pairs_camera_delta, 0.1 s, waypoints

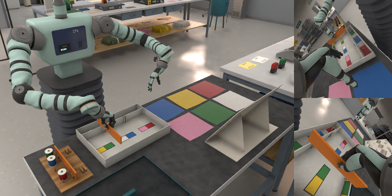R -191 145 1229, 0 87 50, 76 -32 56, 0, tips 13 34 104, 17 46 105, 4 46 105. L 45 -70 1460, 0 87 49, 60 -40 70, 81, tips 13 10 103, 18 -89 104, 3 -89 105. Base. Camera 856, 0 -87 -50

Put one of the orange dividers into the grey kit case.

R: position x=+19 y=-6 z=+9 rotation rx=-0.2 ry=-0.2 rz=-0.1 grip=+1 thumb thumb_x=+4 thumb_y=+28 thumb_z=-16 index index_x=-1 index_y=-19 index_z=-10 middle middle_x=+0 middle_y=-11 middle_z=-5 | L: position x=+1 y=+1 z=+0 rotation rx=+0.2 ry=-0.3 rz=+0.2 | base forward=+0 left=-1 turn_left=+0.0
